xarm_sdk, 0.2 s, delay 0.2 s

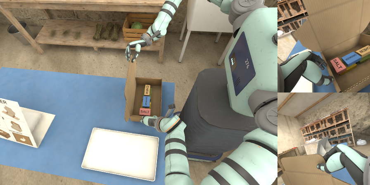R 501 -88 1065, 10 91 -39, 98 -3 18, 0, tips 13 31 105, 17 42 105, 3 41 105. L 387 129 886, 2 -43 -90, -99 -10 3, 32, tips 14 -15 105, 18 -60 105, 3 -58 105. Base. Camera 357 384 1616, 13 -47 -87, -99 -14 -7
right.set_servo_cartesian([500.9, -87.9, 1064.7, 155.4, -64.5, 110.6])
right.set_gripper_position(0)
right.move_thumb(13.4, 30.7, 104.7)
right.move_index(17.3, 42.1, 105.4)
right.move_middle(3.2, 41.5, 104.9)
left.set_servo_cartesian([386.6, 129.5, 885.9, 178.3, -25.2, -83.6])
left.set_gripper_position(334)
left.move_thumb(14.5, -15.0, 104.7)
left.move_index(17.9, -60.0, 105.4)
left.move_middle(3.4, -58.5, 105.2)
base.move(0.0, 0.0, 0.0)

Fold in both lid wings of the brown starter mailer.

right.set_servo_cartesian([495.7, -88.6, 1061.0, 109.6, -42.8, 148.8])
right.move_thumb(15.4, 55.4, 93.1)
right.move_index(15.6, 25.1, 96.9)
right.move_middle(4.3, 33.9, 101.6)
left.set_servo_cartesian([387.2, 128.2, 881.0, 178.5, -25.1, -83.6])
left.set_gripper_position(271)
left.move_thumb(12.1, -18.4, 104.5)
left.move_index(17.3, -60.6, 105.4)
left.move_middle(3.4, -59.7, 104.9)
